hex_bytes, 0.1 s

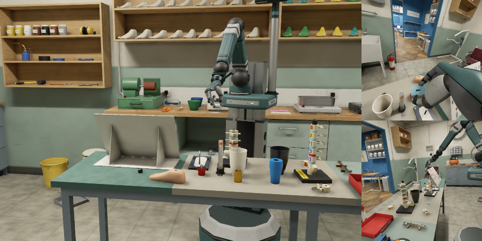R 179 228 1664, 27 85 -44, -86 0 -52, 17, tips 16 24 125, 16 68 125, 7 44 69. Base. Camera 546, 0 18 98, 100 0 0

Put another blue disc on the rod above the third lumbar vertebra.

7F8805802800800800DD680080080080080080080080080074D7FE863
